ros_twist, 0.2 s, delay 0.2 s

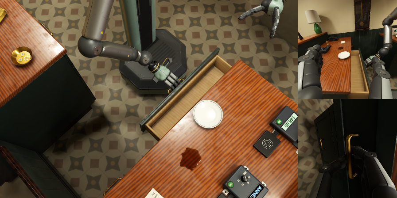R 425 -247 49, 76 19 -62, 63 0 77, 0, tips 0 -3 142, 23 8 147, 0 8 147, -23 1 144. L 572 80 422, 8 -99 -8, -98 -7 -20, 126, tips 0 76 145, 23 -74 147, 0 -74 147, -23 -74 147. Camera 747 -708 1420, -25 21 -94, 71 71 -3

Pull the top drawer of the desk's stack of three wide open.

right_twist: {linear: {x: -0.225, y: 0.004, z: -0.004}, angular: {x: 0.06, y: -0.03, z: 0.08}}
right_gripper: {position: 0.000}
right_thumb: {thumb_x: 0.000, thumb_y: 0.000, thumb_z: 0.000}
right_index: {index_x: 0.000, index_y: 0.000, index_z: 0.000}
right_middle: {middle_x: 0.000, middle_y: 0.000, middle_z: 0.000}
right_ring: {ring_x: 0.000, ring_y: 0.000, ring_z: 0.000}
left_twist: {linear: {x: 0.001, y: 0.001, z: 0.000}, angular: {x: 0.00, y: 0.00, z: 0.00}}
left_gripper: {position: 0.126}
left_thumb: {thumb_x: 0.000, thumb_y: 0.000, thumb_z: 0.000}
left_index: {index_x: 0.000, index_y: 0.000, index_z: 0.000}
left_middle: {middle_x: 0.000, middle_y: 0.000, middle_z: 0.000}
left_ring: {ring_x: 0.000, ring_y: 0.000, ring_z: 0.000}
